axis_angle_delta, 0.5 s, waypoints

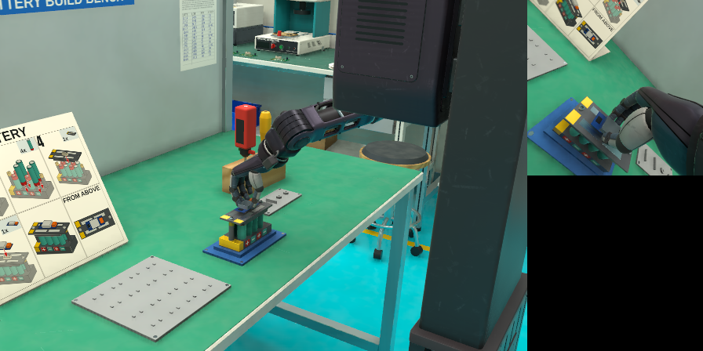R 408 -153 99, 2 -2 -100, 100 6 2, 18, tips 12 23 104, 17 54 105, 3 54 105, -11 49 102, -23 50 92. Base. Camera -261 820 605, 51 -79 -35, -83 -55 3

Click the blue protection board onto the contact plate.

position: -0.1 0.0 -1.0; rotation: -0.84 0.19 -0.51 0.7; gripper: 0.4; thumb: 0.2 2.7 -1.1; index: 0.0 -1.7 -0.6; middle: 0.1 -0.7 -0.2; ring: 0.0 -0.5 -0.2; little: 0.0 0.0 0.0
base: 0.0 0.0 0.0
